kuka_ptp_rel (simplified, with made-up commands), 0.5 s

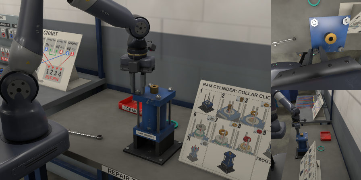R joints 38 23 97 0 60 128, 364 -241 246, 0 0 -100, 24 -97 0, 25. Torso joints 561. Base. Camera -528 -850 665, 77 53 -36, 57 -82 -2

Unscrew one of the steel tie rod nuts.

PTP_REL {A1 -0.01, A2 0.12, A3 -0.14, A4 0.05, A5 0.10, A6 0.56}
GRIP(11.5)
